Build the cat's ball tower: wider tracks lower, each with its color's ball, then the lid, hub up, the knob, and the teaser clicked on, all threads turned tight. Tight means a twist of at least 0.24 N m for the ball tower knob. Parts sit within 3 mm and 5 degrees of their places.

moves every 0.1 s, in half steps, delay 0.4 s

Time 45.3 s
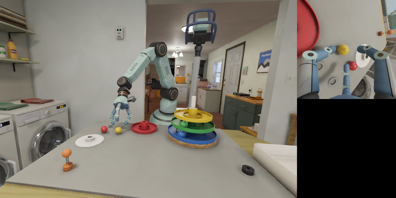C510 R459563420499578437413468462062t500461646i534520647m466520647e512454492

R501530487t500504500i496498500m504498500
R499520492t500504500i496498500m504498500
R499510498t500504500i496498500m504498500
Rt500504500i496498500m504498500
Rt500504500i496498500m504498500
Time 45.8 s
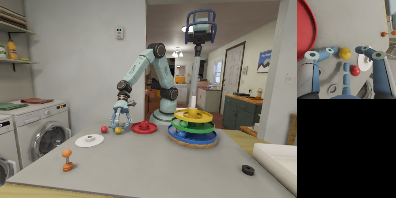C510 R459570417499578437413468462052t500466646i529517647m471517647e509457488

Rt500504500i496497500m504498500
Rt500504500i496497500m504497500
Rt500504500i499499500m504497500
Rt500499500i499499499m501499499
Rt500503499i494497498m505497498
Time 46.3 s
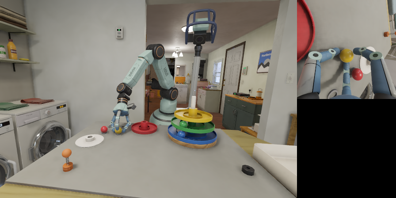C510 R459572416499578437413468462039t500472646i524514646m476514647e507459487

Rt500506498i490494496m509495496
Ri491495497m508496497
hold
Rm508496497
R500498500
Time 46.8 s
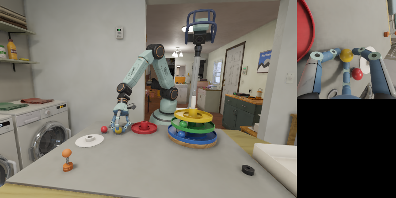C510 R459572416499578437413468462034t500475646i522512647m479512647e507459487

R502486499i491495496m509495496
R506468498500498500500
R524450494503492503500t500506497
R548440490507486506500
R572442486509480511500t500507497i491495496
R586452482510474513500i490495496m510495496
R591454482510472513500
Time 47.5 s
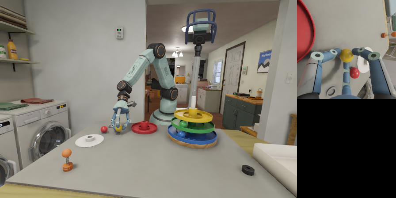C510 R460568415500578438414468461033t500475646i521512646m479512646e509457488

R589454485510472513500t500508497i489494495m511494495
R590454487510472513500
R591454489510470513500
R591456489510470513500m511495496
R592460491510470513500
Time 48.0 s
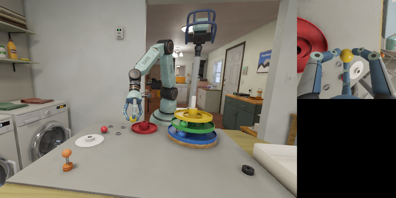C510 R482553412503583445428463441032t500475646i521512646m479512646e525449496

R593462492508468514500
R592468495508468514500
R591476498508468514500
R591482498508470514500
R587490499507470512500
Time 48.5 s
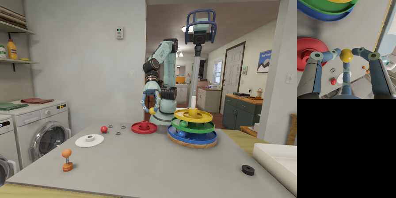C510 R507542409505589454453462420032t500475646i521512646m479512646e536444505

R583496501506470513500
R564502501504478509500
R544502501502484506500
R520502500
hold
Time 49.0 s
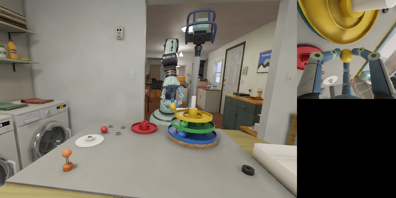C510 R531537409504593462484463408032t500475646i521512646m479512646e539443510

R500500500
hold
hold
R499512498
R499522498
R500524500
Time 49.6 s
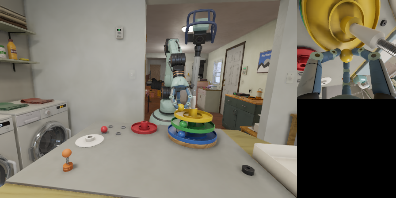C510 R539537409504593464494464407032t500475646i521512646m479512646e540443510

R498520501
R498518501
R500514500
R502508499
hold
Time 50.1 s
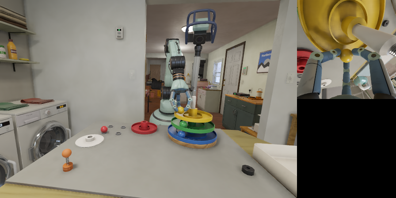C510 R539541409504593464494464407032t500475646i521512646m479512646e540443509

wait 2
Rt500504499i495497498m505497498
Rt500501500i499500500m501500500
Rt500498500i502501500m498501500
Rt500496500i503502500m496502500
hold
Ri503502500m497502500
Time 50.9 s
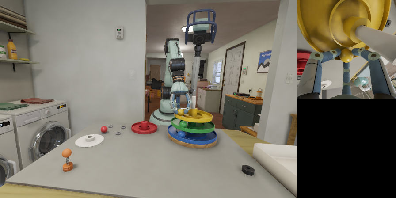C510 R539544409504593464494464407032t500475646i521512646m479512646e539444507

Rt500499500
R498494501t500491500i509505500m492505500
R499480503t500488500i510506500m490506500
R496460506
R490434513503498501500
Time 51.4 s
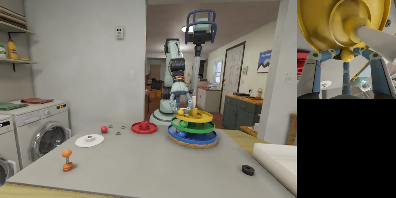C510 R539544409504593464494464407041t500471646i524514646m475514647e539444507

R472432521503494501500
R440468533501486502500
R414506542501480502500
R404524546499480503500
R410534548500480504500
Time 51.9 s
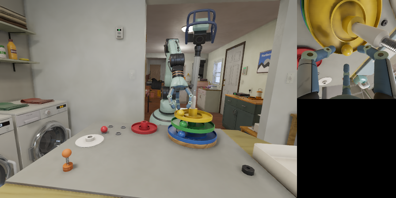C510 R538535410504593465495465407064t500459646i535520647m465520647e540443512

R415544550500480504500
R420552548497482503500
R426562545497484503500
R432568545498486505500
R440572542497488503500
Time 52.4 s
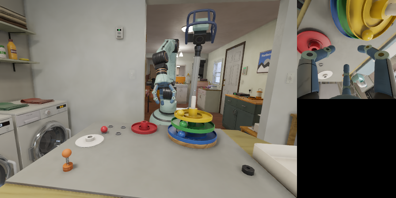C510 R517535422509593465511464407066t500459646i535520647m465520647e541442517

R449568538497490503500
R464550527497492503500
R480528515
R492512508
hold
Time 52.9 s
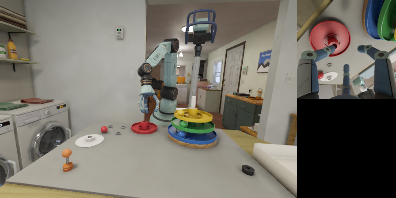C510 R498552434512592464525462411066t500459646i535520647m465520647e537443509

hold
hold
hold
R501512497t500504500i496498500m504497500
R502524495
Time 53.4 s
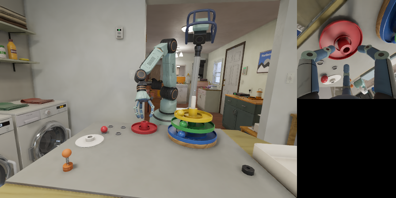C510 R492559438512592463528461412066t500459646i535520647m465520647e532445505

R504532494t500504500i496498500m505498500
R504534494t500504500i496498500m505498500
R502530495t500504500i496498500m505498500
R501518497t500504500i496497500m504497500
R502510499t500504500i496497500m504497500
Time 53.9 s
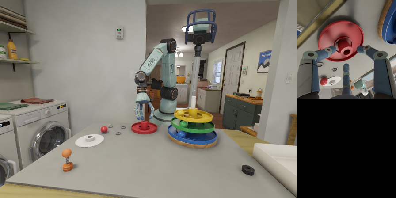C510 R492563437512592463528461412059t500462646i532519647m468518647e531445503

Rt500504500i496498500m504497500
Rt500504500i496498500m505497500
Rt500504500i496498500m501500500
Rt500504501i499500500m499501500
Rt500504501i500501500
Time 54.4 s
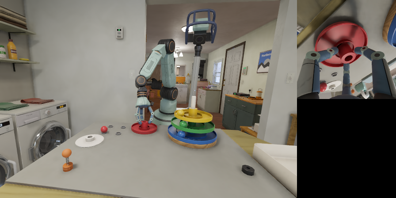C510 R493568436512592463528461412046t500468646i527515647m474515647e528447499

Rt500505500
Rt500506500
Rt500506500
Rt500503499i496497499m504497499
Rt500504497i492494497m510494497
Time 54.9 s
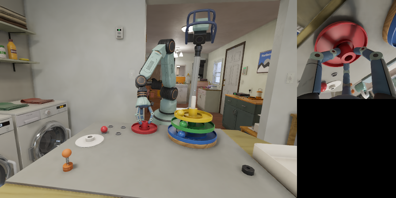C510 R493568436512592463528461412040t500474647i525515647m474515647e528447499

Ri493495498m509494497
R500496500t500505497i492496497m509495496
R500484500i492498498m508496497
R502468499
R509442496
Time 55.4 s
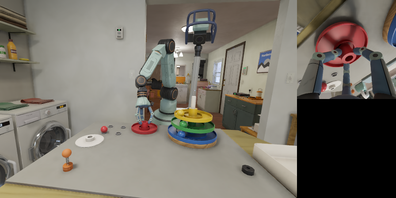C510 R493568436512592463528461412036t500478646i524513646m475514647e528447499

R519418489503500501500i492497497m509496497
R531408482503502501500t500506498i491496497m510495497
R539408479502502499500t500507498i489496496m511494496
R544410476502502499500m512494496
R545412478502504499500t500507497
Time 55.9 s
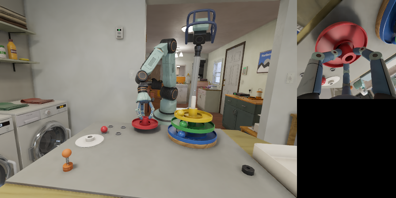C510 R494559435512592463528461412036t500478646i524514647m475514646e532445504

R549410477502504499500
R549414477502504499500
R552416475502504499500
R555418476502504499500
R561420476502504499500
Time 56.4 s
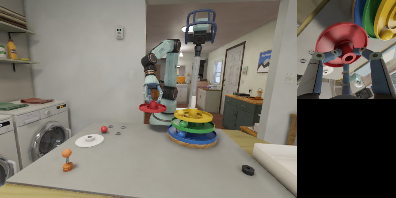C510 R506534430510593465526463411035t500478646i523514646m475513646e543442517

R566424476502504499500
R569430474500506500500
R574438474500506500500
R583454475499508498500
R592472475499508498500
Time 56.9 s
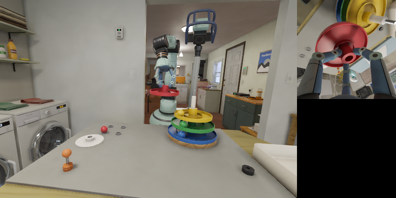C510 R521511423508594467522466409035t500478646i523514646m475513647e544441525

R594494476497508499500
R587512480497508499500
R564518487497506499500
R538516492
R516510497499502498500
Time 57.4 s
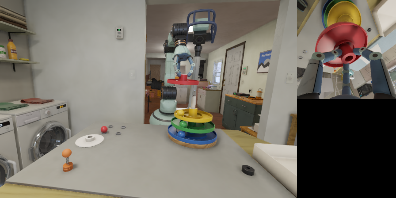C510 R544498417505594466516466407035t500478646i523514646m475513647e540441525

hold
R500500500499500498500t500506498i489496496m513495495
hold
hold
R498512501497500499500
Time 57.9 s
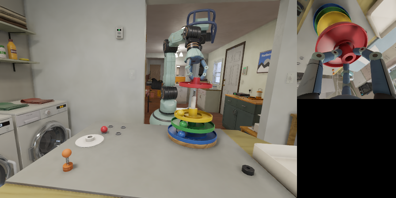C510 R556502414504594465512465407035t500478646i523514646m475513647e538441521

R499526503495500498500
R499536503
R500542500
R502540499
R500534500
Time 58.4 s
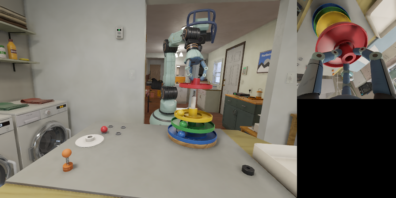C510 R556504414505593463511463408035t500478646i523514646m475514646e538441522

R500532500t500505498i490497496m510496496
R500534500t500503499i492498497m509497497
R500548500
R501560502m511496497
R501552502
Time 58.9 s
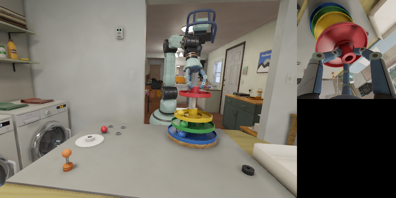C510 R556514414505592462511462408035t500478646i523514646m475514646e538441522

R500536500t500505498i491498497m512495496
R500522500i490497497m513494495
R500514500t500503499i492498498m511496496
R500506500m510496497
hold
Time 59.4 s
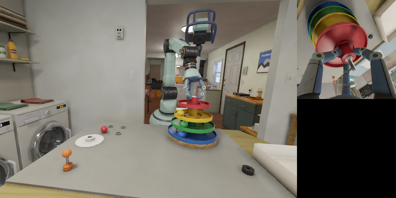C510 R556527414505593462511462408036t500478646i523514646m475514646e539442519

Rm511496496
hold
Ri494499498m508497497
Rt500501499i498500499m503499499
Rt500499500i501501500m499501500
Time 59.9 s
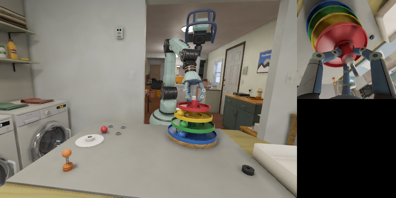C510 R556530414505592462511462408036t500478646i524514646m475514646e539442518

R500498500t500497500i503502500m497502500
Rt500495500i504502500m496502500
Rt500488500i507504500m493505500
Rt500490500i504502500m496503500
Rm499501500
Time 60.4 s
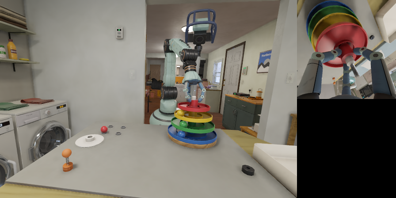C510 R556530414505593462511462408038t500477646i525515646m474514646e539442518

R500496504t500494500i504502500m498502500
R499488513
R494482531
R483478562500502500500
R462480573498510496500
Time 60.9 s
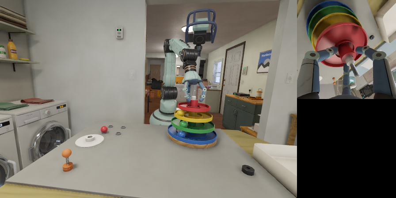C510 R556529414505592462511462408055t500465646i530518647m468518647e539442518

R433492551499522492500
R413504520497532488500
R402512505497534488500
R403514503497534488500
R401520504496536486500
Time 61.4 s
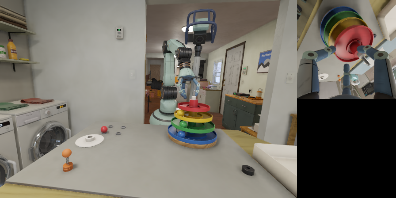C510 R550525427505592461506460408062t500461646i534520647m467520647e537441532

R402526501496534486500
R400530500495534489500
R400534500493534490500
R399538498493534488500
R398542496493532488500
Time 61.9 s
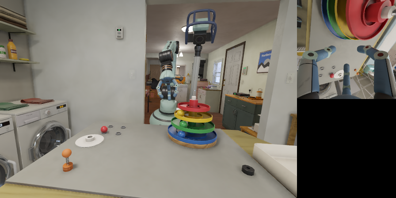C510 R523529429504590456471459414062t500461646i534520647m467520647e545441534

R400546496493530490500
R402546495493530490500
R404546494493528490500
R401548493492528491500
R400548491491526489500
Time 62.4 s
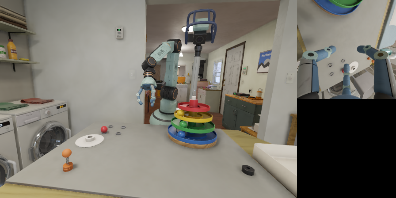C510 R495538428501587450441460430062t500461646i534520647m467520647e544442519

R401546488491524489500
R401546488490524491500
R402544486490524491500
R404542485489522490500
R416536487490518491500
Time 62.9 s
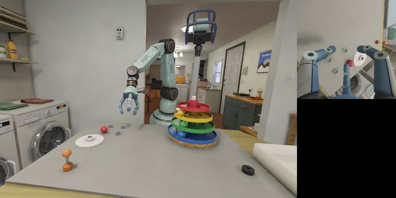C510 R468551426497583444421464450062t500461646i534520647m467520647e528446503

R439526490493512494500
R464514492497508497500
R485506496
hold
hold
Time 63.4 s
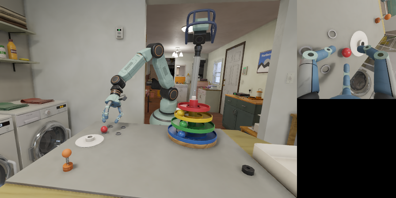C510 R443562422493578438410468470062t500461646i534520647m467520647e507456492

hold
hold
R500512496t500505500i496497500m504497500
R500526489498500501500
R497536484t500505500i496498500m504497500
R497538484t500505500i496498500m504498500
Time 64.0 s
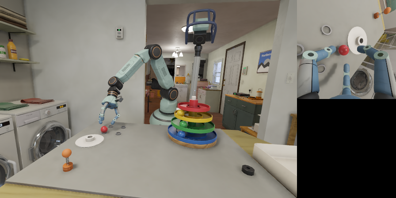C510 R440563422492578437409468472062t500461646i534520647m467520647e503458491

R499530487t500505500i496498500m504498500
R500520489t500505500i496498500m504498500
R499510494t500504500i496498500m504498500
Rt500504500i496498500m504498500
Rt500504500i496498500m504498500
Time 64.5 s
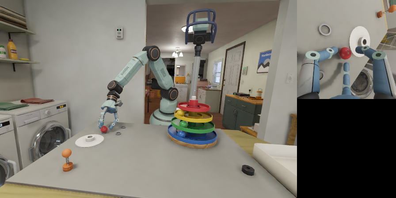C510 R439570419492577437409468473051t500467646i530517647m471517647e500462487

Rt500504500i496498500m504497500
Rt500504500i496497500m504497500
Rt500499500i496497500m500499500
Rt500502499i497498499m504498499
Rt500506498i493496497m508496497
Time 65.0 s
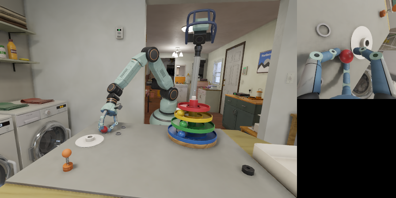C510 R439573417492577437409468473038t500474646i524514647m477514647e498464486

Rt500508497m509496496
Rt500507498
Rt500506498i493496497
Rm507495497
R500498500
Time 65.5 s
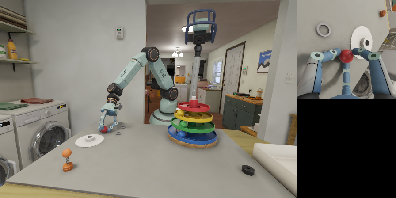C510 R439573417492577437409468473034t500475647i522512647m478512647e498464486

R500486500
R504468500500498500500
R524450496503494501500
R548440490506488504500
R570444485508482508500
